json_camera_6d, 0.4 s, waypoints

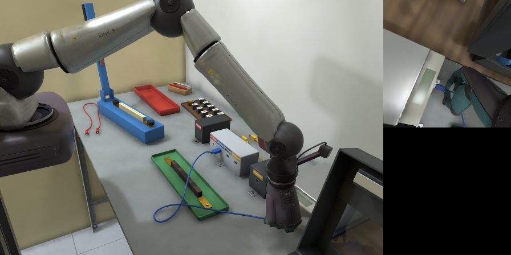R 210 218 778, -9 46 88, 24 87 -43, 0, tips 16 38 107, 19 52 108, 7 45 63, -10 43 56, -22 42 51. Base. Camera 583, 0 -89 -46
{"arm": {"position": [0.210, 0.218, 0.778], "rotation": [0.967, -0.174, 0.185, 0.239, 0.869, -0.434], "gripper": 0.000, "thumb": [0.016, 0.038, 0.107], "index": [0.019, 0.052, 0.108], "middle": [0.007, 0.045, 0.063], "ring": [-0.010, 0.043, 0.056], "little": [-0.022, 0.042, 0.051]}, "base": [0.000, 0.000, 0.000]}

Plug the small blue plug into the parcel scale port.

{"arm": {"position": [0.208, 0.220, 0.778], "rotation": [0.967, -0.175, 0.186, 0.241, 0.869, -0.433], "gripper": 0.000, "thumb": [0.020, 0.054, 0.097], "index": [0.022, 0.038, 0.098], "middle": [0.007, 0.045, 0.063], "ring": [-0.011, 0.044, 0.056], "little": [-0.022, 0.042, 0.051]}, "base": [0.000, 0.000, 0.000]}
